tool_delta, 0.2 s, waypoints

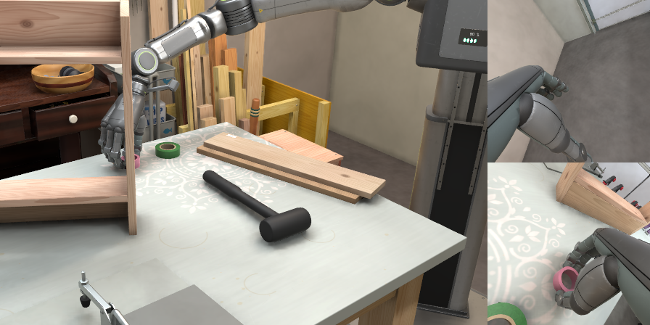R -257 657 1415, 0 100 0, -26 0 -96, 39, tips 18 26 148, 25 83 149, 4 83 149, -15 77 145, -33 79 130. L 963 453 812, 0 100 0, 26 0 97, 114, tips 18 13 147, 25 -124 148, 5 -124 149, -15 -125 145, -33 -123 122. Camera 675, 2 42 91, 100 -4 0

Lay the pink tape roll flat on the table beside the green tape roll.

R500500499500500500503t500498500i500502500m500501500r500501500l500502500 L500500500500500500500
